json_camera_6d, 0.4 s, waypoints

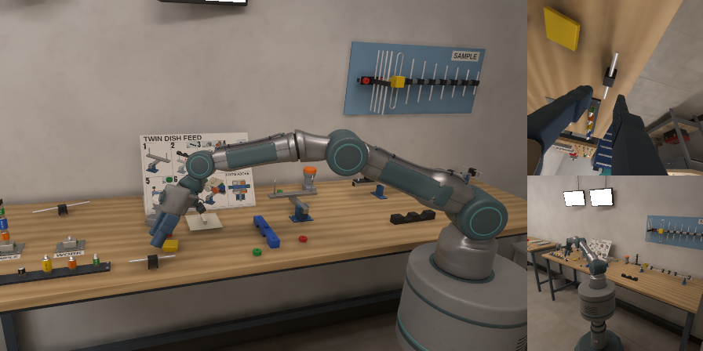R -292 180 1079, -52 85 12, 33 33 -89, 36. Base. Camera 631, 5 -94 -33
{"arm": {"position": [-0.292, 0.180, 1.079], "rotation": [0.790, 0.419, 0.448, 0.327, 0.330, -0.885], "gripper": 0.036}, "base": [0.000, 0.000, 0.000]}

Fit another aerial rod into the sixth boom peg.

{"arm": {"position": [-0.299, 0.186, 1.076], "rotation": [0.784, 0.423, 0.455, 0.335, 0.329, -0.883], "gripper": 0.036}, "base": [0.000, 0.000, 0.000]}
